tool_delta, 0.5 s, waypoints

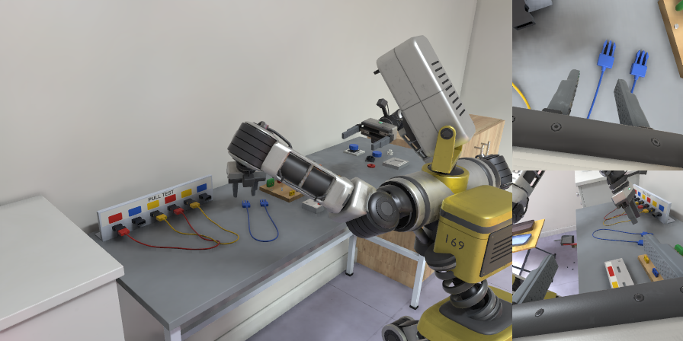R 334 397 1278, -78 18 -59, -61 -7 79, 110. L -37 534 1176, -9 89 45, 98 0 19, 46. Base. Camera 1405, 0 37 93, 100 0 0

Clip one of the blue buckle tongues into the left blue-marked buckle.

R500500500 L504512535498501504500
